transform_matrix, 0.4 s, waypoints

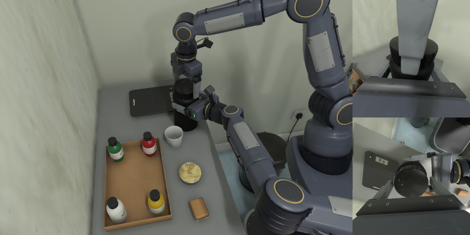R 480 -419 194, 0 1 -100, -46 89 1, 100. L 481 -422 133, 52 -82 -26, -85 -53 0, 95. Camera 616 251 771, -10 -67 -73, -98 17 -3
right matrix: -0.889 -0.458 -0.001 0.480 -0.458 0.889 0.006 -0.419 -0.001 0.006 -1.000 0.194; gripper: 0.100
left matrix: 0.141 -0.845 0.516 0.481 -0.221 -0.534 -0.816 -0.422 0.965 0.001 -0.262 0.133; gripper: 0.095

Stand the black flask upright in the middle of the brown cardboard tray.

right matrix: -0.889 -0.458 0.000 0.466 -0.458 0.889 0.005 -0.438 -0.002 0.005 -1.000 0.258
left matrix: 0.141 -0.845 0.516 0.481 -0.222 -0.535 -0.815 -0.422 0.965 0.001 -0.263 0.133; gripper: 0.085
